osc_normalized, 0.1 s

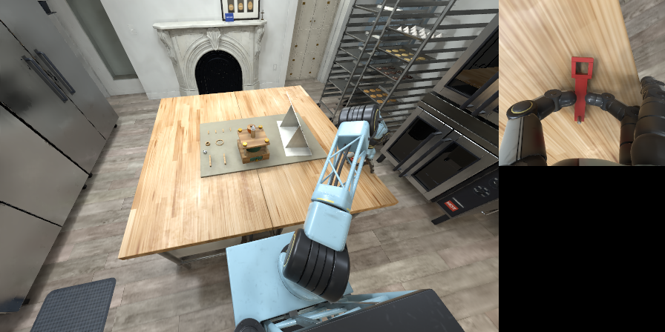R 575 -685 911, 0 -1 -100, -53 -85 0, 13, tips 0 -21 158, 30 108 170, 0 15 160, -30 109 169. Base. Camera 15 186 1792, 62 -14 -77, -22 -98 0

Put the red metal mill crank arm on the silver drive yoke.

[0.000, -0.004, 0.047, 0.000, 0.000, 0.000, 1.00, 0.000, 0.000, -0.006, 0.000, -0.010, 0.008, 0.000, -0.006, -0.006, 0.000, -0.011, 0.006, 0.000, 0.000, 0.000]
